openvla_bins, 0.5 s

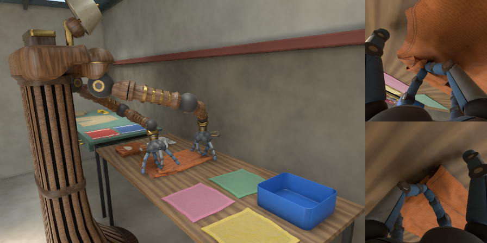R 150 237 1758, 3 98 21, -78 16 -61, 0, tips 0 -11 176, 116 0 177, 2 4 171, -125 0 174. L -140 293 1540, 24 95 -19, -40 28 87, 0, tips 0 10 176, 115 0 177, 0 -9 175, -125 0 173. Base. Camera 649, -4 -98 -22

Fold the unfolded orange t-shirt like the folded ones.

128 128 128 128 128 128 0 128 128 128 128 128 128 128 128 128 128 128 128 132 96 118 148 124 139 0 128 128 128 128 128 128 128 128 128 130 128 129 128 128 128
